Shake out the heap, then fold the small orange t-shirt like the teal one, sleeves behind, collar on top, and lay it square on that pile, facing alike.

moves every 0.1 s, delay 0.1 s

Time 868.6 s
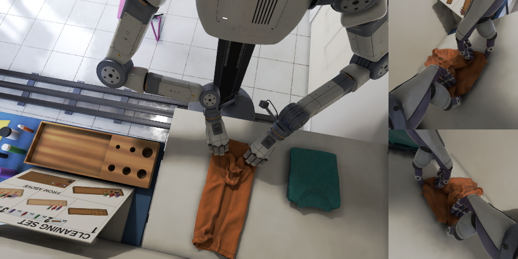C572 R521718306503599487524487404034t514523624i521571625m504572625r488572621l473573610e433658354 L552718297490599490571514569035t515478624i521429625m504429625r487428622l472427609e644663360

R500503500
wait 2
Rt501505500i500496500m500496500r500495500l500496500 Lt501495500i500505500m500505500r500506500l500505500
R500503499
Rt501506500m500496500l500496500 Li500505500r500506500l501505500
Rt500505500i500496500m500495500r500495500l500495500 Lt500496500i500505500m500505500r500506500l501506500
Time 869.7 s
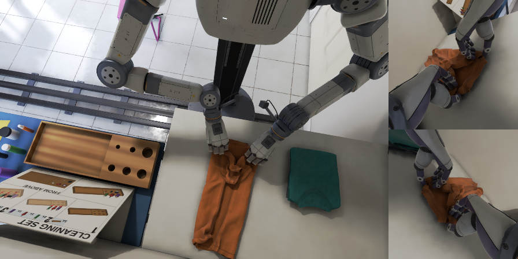C572 R521718306503599487524487404017t515531625i521563625m504563625r488562621l472563610e433658354 L552718296490599490571514569018t515472624i521439626m504438625r487441622l472439610e644663360

Rt500506500i500496500m500495500r500495500l500494500 Lt500495500i500506500m500505500r500506500l500506500
Rt500506500i500496500m500495500r500495500l500494500 L500503499t500495500i500506500m500505500r500506499l500506500
Rt500506499i500496500m500495500r500495500l500494500 Lt500495500i500506500m500506500r500506499l500506500
R500503500t500506499i500496500m500495499r500495500l500494500 Lt500495500i500507500m500506500r500506500l500506500
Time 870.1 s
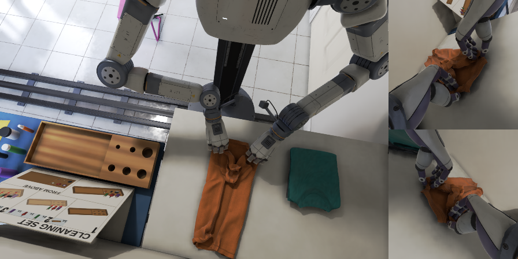C572 R521718305503599487524486404007t515537625i521559625m504558626r487556622l472556610e433658354 L552718296489599490571515569008t515467625i521445626m504443626r487448621l472446610e644663360

Rt500506499i500495500m500494499r500495500l500494499 Lt500494500i500507499m500506500r500505500l500505499
Rt500505500i500495500m500494500r500495500l500495499 L501504500t500493499i500507498m500507499
Rt500505500i500494500m500499500r500495500 Lt500492499m500501499
Rt500507499i500493499m500501499r500496500 Lt500492498i499504499m500503498
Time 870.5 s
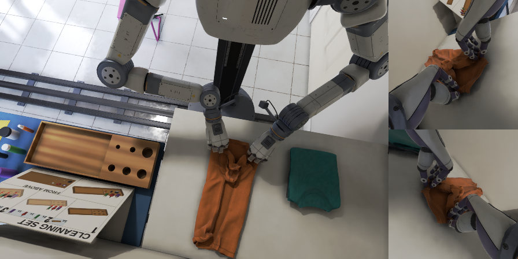C572 R521718305503599486524486404002t514538625i522556626m504555626r487550622l472549609e433658354 L552718296489599490571515569002t515466625i522450626m504447626r487453622l472451609e644663360

R499504500t501507499i499492498m500501499 Lt502478492i498511495m500507496
Rt501507498i499494498m500498499 L501503500t503467485i497518492m500511495
Rt502520492i498488495m500493498 Lt505462480i497521490m501512494
R499503500t504533484i498481492m501490496
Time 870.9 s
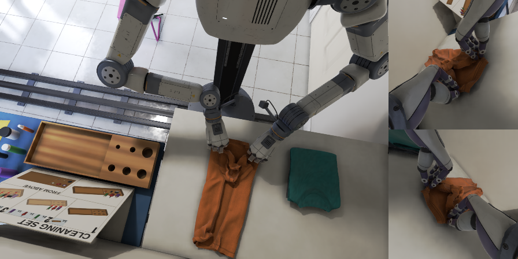C572 R521718305503599486524486404000t514540625i521555627m504556625r487548622l472549609e433658354 L552718296489599490571515569000t515462625i522449626m503450625r487453622l472451609e644663360

Rt506539479i498477489m501488495 L501504499i497522489
R499503500m501489495 Lm501510495
Lm500510495
L500503499
R499504499
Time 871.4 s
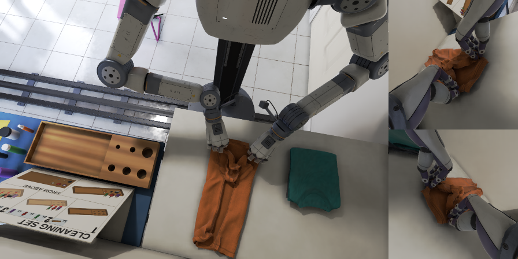C572 R521718305503599486524486404000t514541625i521554626m504555625r487548622l472549609e433658354 L552718296489599490571515569000t515462624i521449626m504450625r487453622l472451609e644663360

L500504498t505464481
R499503499
L501503498
hold
L501504498
R498503499
hold
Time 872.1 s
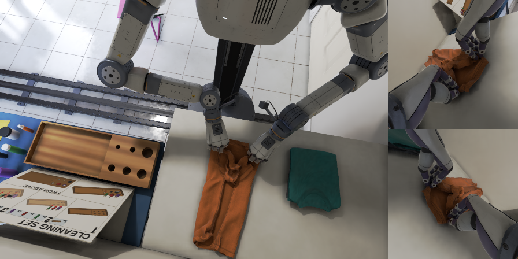C572 R521718305503599486524486404000t514541625i521554626m504554625r487548622l472549609e433658354 L552718296489599490571515569000t515462624i521449626m503451624r487453622l472451609e644663360

L501503498
hold
hold
R499503499
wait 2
R498501501 L500501503
R498499503 L500499507
R498496507500499500500 L500496512500499499500
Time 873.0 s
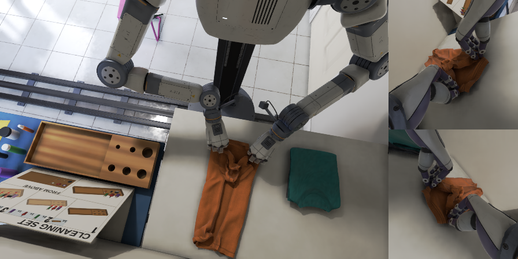C572 R521718305503599486524486404000t514541625i521554626m504554625r487548622l472549609e433658355 L552718297489599490571515569000t515461624i521449626m503451624r487453622l472451609e644663361

R498494510500498499500 L499493515500498499500
R498491514500498499500 L499491519501498499500
R498491516500498500500 L499490521501498500500
R500492521500497500500 L499491524500497500500
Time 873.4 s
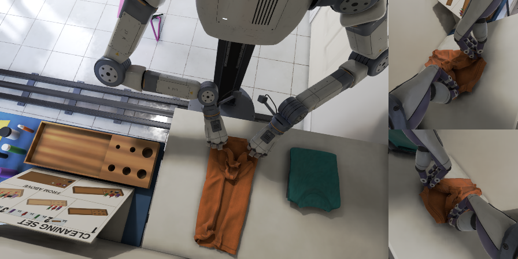C572 R520715310504599487526486404000t514542625i521554626m504554625r487547622l472549609e430658357 L552715303491599490569513571000t515461624i521449626m503451624r487453622l472451609e645663366

R499493524501497500500 L499493526500497500500
R499493524500497500500e493498507 L499494524
R499492519500498500500 L499492519500498500500
R499490510 L499490510
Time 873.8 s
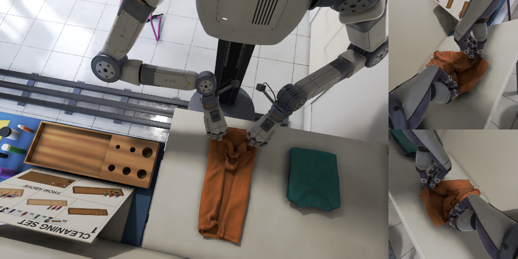C572 R520712319504599487530486406000t514542625i521554626m504554625r487547622l472549609e428657360 L551712312491599490567514573000t515461624i521449626m503451624r487453622l472451609e645663375

R499487501 L499487501500499499500
R499483495501500501500 L499484495501500499500
R498480491502500501500 L497480491501500499500
R498478489 L497478489502500499500
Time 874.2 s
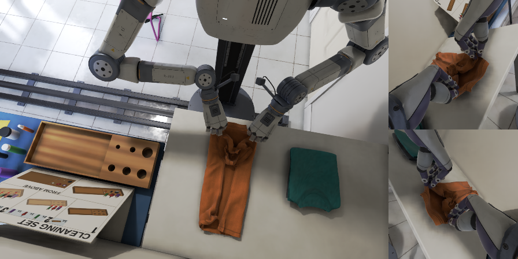C572 R519707319504599488530487406000t514542625i521554626m504554625r487547622l472549609e427655358 L551707313492599491566513574000t515461624i521449626m503451624r487453622l472451609e644664373

R497477487502500500500e497488485 L496476487502500498500
R497477486503500501500e498487483 L497476486
R497478485e499487483 L496478485502500499500
R498479485502500501500 L497480485502500499500
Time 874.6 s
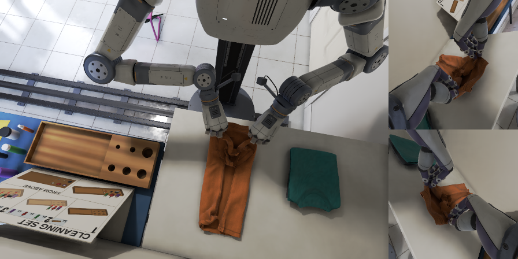C572 R518698314503600491530490405000t514542625i521554626m504554625r487547622l472549609e426651353 L550698308494600492566510574000t515461624i521449626m503451624r487453622l472451609e642666365

R497482486502500501500 L496482486502500498500
R497484485 L496484486
R496485484502500500500 L496485485501500499500
R496485483502500500500 L497486483502500499500
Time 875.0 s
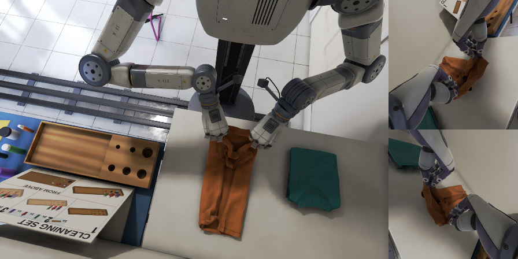C572 R517691308502600493531493405000t514542625i521554626m504554625r487547622l472549609e425647348 L548691302496600495567507574000t515461624i521449626m503451624r487453622l472451609e638668356

R496485482502500501500 L496485482502500498500
R497486481502500501500 L495486481
R496487480502500501500 L495487480501500499500
R495488480502500501500 L496488480502500499500
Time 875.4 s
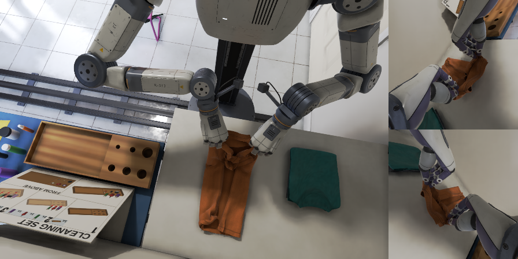C572 R516685301501600496531496405000t514542625i521554626m504554625r487547622l472549609e425642344 L546685295498600497567504574000t515461624i521449626m503451624r487453622l472451609e633668346

R495488479502500500500e499485489 L495487479502500498500
R496490480502500500500 L495489480
R496491480502500500500 L495491481501500499500
R497493484502500501500 L497494484501500499500
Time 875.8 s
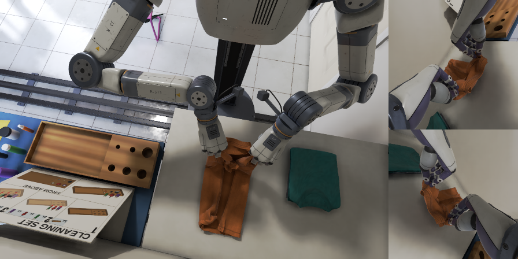C572 R514681293501600499531499405000t514542625i521554626m504554625r487547622l472549609e425637340 L545681287500600499567501574000t515461624i521449626m503452624r487453622l472451609e628668337

R498495488 L498495488
R499496493 L499497493
hold
hold
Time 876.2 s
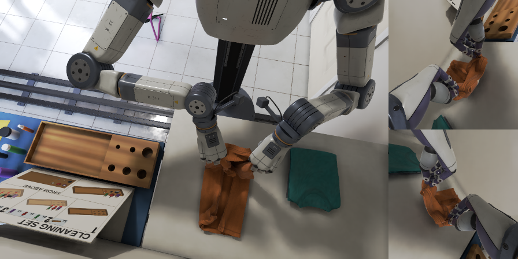C572 R513679289500600500531500405000t514542625i521554626m504554625r487547622l472549609e426636338 L544679283500600500567500574000t515461624i521449626m503452624r487453622l472451609e626667334

hold
hold
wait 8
R499500495 L499500495501500500500
R498500490501500500500 L497499489501500499500
